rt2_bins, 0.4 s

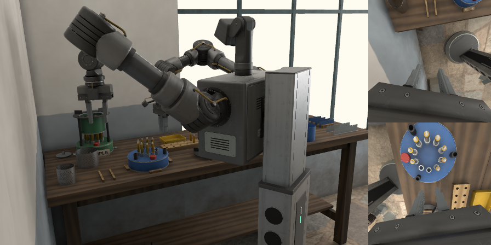R 511 -92 166, 0 0 -100, 94 -34 0, 26. L 431 350 320, 0 0 -100, -80 -61 0, 41. Base. Camera -462 1057 582, 58 -78 -25, -81 -59 -3

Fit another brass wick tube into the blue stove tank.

0 128 52 115 129 128 163 194 128 128 128 128 128 128 161 128 128 128
